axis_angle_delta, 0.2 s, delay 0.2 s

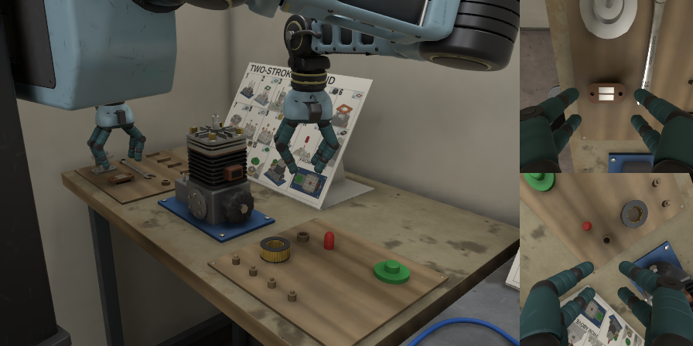R 396 -143 145, 3 4 -100, -66 75 1, 28, tips 18 -22 131, 19 22 131, -19 22 131, -19 -22 131. L 359 360 63, 0 0 -100, 98 -21 0, 64, tips 18 40 131, 19 -40 131, -19 -40 131, -19 40 131. Base. Camera -278 -561 412, 74 57 -34, 61 -79 0

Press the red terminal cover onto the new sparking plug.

right position: 0.4 -5.2 -7.3; rotation: -0.32 0.12 -0.94 2.8; thumb: 0.0 0.0 0.0; index: 0.0 0.0 0.0; middle: 0.0 0.0 0.0; ring: 0.0 0.0 0.0
left position: 0.0 0.0 0.0; gripper: 6.4; thumb: 0.0 0.0 0.0; index: 0.0 0.0 0.0; middle: 0.0 0.0 0.0; ring: 0.0 0.0 0.0
base: 0.0 0.0 0.0
